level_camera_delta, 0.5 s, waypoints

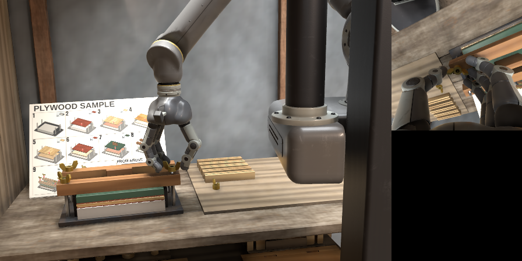R -72 307 1036, 0 100 0, -96 0 29, 46, tips 0 -34 176, 30 28 177, 0 36 178, -30 28 177. Base. Camera 1265, -1 21 98, 100 3 0

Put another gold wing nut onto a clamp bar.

R498500499500622500485t500507498i500500500m500490498r500500500 B500500500
